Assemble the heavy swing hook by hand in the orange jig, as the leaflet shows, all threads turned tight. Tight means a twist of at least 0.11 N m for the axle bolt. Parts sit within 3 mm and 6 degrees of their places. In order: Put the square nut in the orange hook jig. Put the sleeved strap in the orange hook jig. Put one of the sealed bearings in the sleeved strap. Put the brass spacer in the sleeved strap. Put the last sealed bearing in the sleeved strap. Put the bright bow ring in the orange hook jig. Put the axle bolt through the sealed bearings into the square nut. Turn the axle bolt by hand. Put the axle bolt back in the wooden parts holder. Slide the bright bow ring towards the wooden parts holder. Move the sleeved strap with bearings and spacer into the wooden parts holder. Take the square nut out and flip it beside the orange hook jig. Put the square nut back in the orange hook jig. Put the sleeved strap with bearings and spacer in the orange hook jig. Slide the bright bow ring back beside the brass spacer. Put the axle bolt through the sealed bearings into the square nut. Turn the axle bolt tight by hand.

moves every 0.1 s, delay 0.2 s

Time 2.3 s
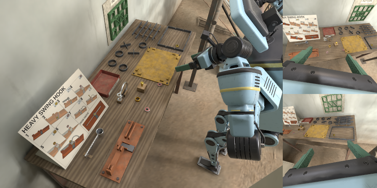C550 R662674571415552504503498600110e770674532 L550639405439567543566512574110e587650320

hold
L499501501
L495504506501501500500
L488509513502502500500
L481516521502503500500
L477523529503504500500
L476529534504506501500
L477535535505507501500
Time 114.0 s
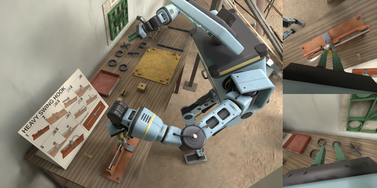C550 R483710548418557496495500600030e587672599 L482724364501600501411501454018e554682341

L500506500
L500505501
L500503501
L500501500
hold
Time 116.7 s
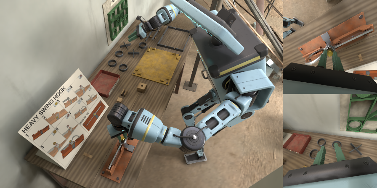C550 R483710548418557496495500600030e587672599 L482727364501600501411502454018e554683341

hold
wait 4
L500501500
L500502500
L500503500
L500503500
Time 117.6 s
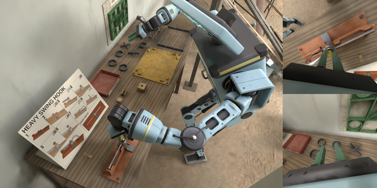C550 R483710548418557496495500600030e587672599 L482729364501600501411501454018e554684341

hold
L500501500500504500500
L500501500500523500500
L500501500501543500500
L500501500501552500500
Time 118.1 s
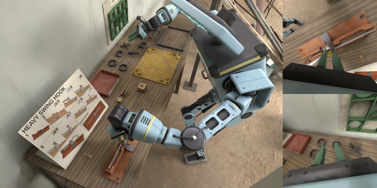C550 R483710548418557496495500600030e587672599 L482730364501600501410501456018e554685341

L500501500501554500500
L500501500501554500500
L500501500501554500500
L500501500501554501500
L500501500501554501500
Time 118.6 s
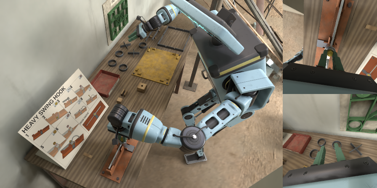C550 R483710548418557496495500600030e587672599 L482730364501600501411501546018e554683340

L500501500501554500500
L500501500501554500500
L500502500501554500500
L500502500501551500500
L500502500501531500500
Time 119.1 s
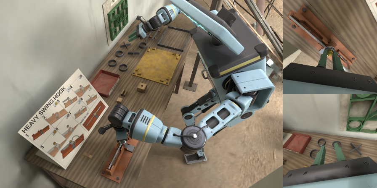C550 R483710548418557496495500600030e587672599 L482730364501600501494499600018e554682340

hold
hold
hold
L500500501
L500499501500497500500
L500496500500494500500
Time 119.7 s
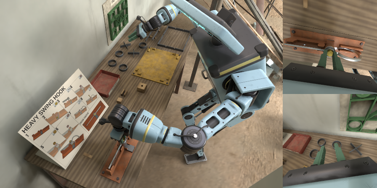C550 R483710548418557496495500600030e587672599 L482730363501600501542499591018e554682340

L500492500500493500500
L500490500500491500500
L500490500500490500500
L499489500500489500500
L499489500500489500500
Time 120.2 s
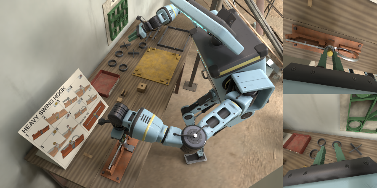C550 R483710548418557496495500600030e587672599 L482727364501600501532499595018e554681340

L500489500500489499500
L501489500500489500500
L500489500500490500500
L500489500500490500500
L500489500500489500500
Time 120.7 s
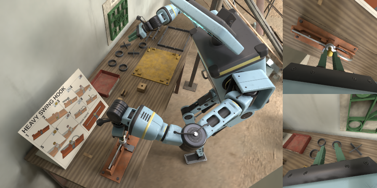C550 R483710548418557496495500600030e587672599 L482721364501600501511499599018e554678340

L500490500499489500500
L500490500499489500500
L500489500500490500500
L500489500500490500500
L500490500500489500500
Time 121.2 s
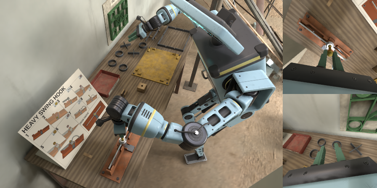C550 R483710548418557496495500600030e587672599 L482715364501600501490499600018e553676340

L500490500500490500500
L500490500500491500500
L500491500500491500500
L500493500500493500500
L500495500500496500500
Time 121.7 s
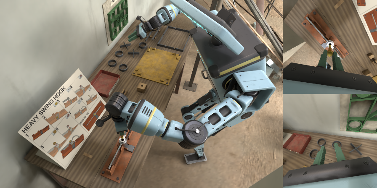C550 R483710548418557496495500600030e587672599 L482710363501600501471499596018e553673341

L500497500500497500500
hold
L500500500500496499500
L500500500499477499500
L500500500499456500500e499497500
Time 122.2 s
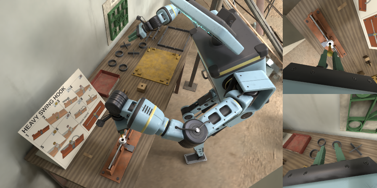C550 R483710548418557496495500600030e587672599 L482707363501600501463499593018e553672341

L500500500499448500500
L500499500499447500500e503493498
L500500500499446500500
L500499500499446500500
L500500500500446500500
